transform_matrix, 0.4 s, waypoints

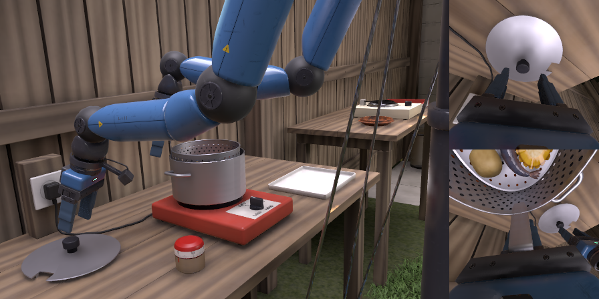R 570 -22 197, 24 18 -95, -59 81 1, 15. L 612 222 97, 33 9 -94, -26 97 1, 61. Base. Camera -75 762 423, 48 -85 -23, -88 -48 -6
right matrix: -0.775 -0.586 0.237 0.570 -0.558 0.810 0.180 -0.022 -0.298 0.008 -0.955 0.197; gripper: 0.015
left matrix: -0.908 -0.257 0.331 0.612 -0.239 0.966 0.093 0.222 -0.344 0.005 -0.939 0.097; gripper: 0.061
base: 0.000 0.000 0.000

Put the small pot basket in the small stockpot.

right matrix: -0.778 -0.586 0.227 0.569 -0.560 0.810 0.174 -0.020 -0.286 0.008 -0.958 0.191; gripper: 0.000
left matrix: -0.908 -0.257 0.331 0.612 -0.239 0.966 0.093 0.222 -0.344 0.005 -0.939 0.098
